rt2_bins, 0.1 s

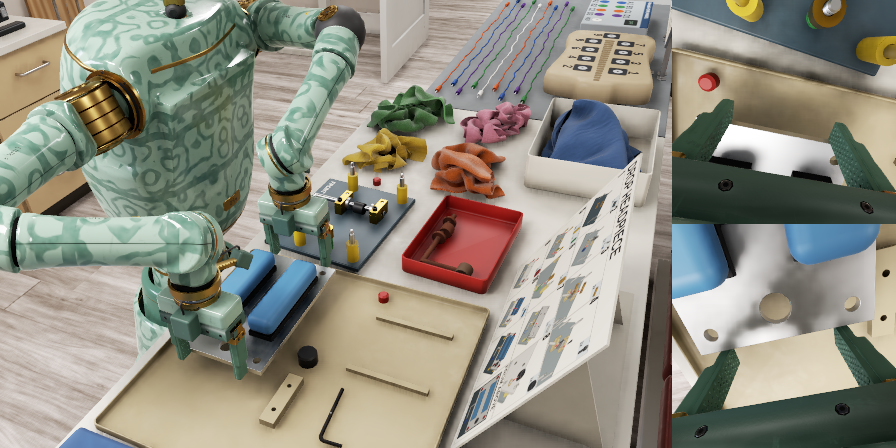R 403 -415 61, 0 -4 -100, 100 1 0, 90. L 404 -145 60, -1 6 -100, 100 1 0, 90. Base. Camera 881 -895 737, -39 72 -57, 90 44 -6

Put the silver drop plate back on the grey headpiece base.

0 128 133 137 128 128 128 47 128 133 136 128 128 128 45 128 128 128
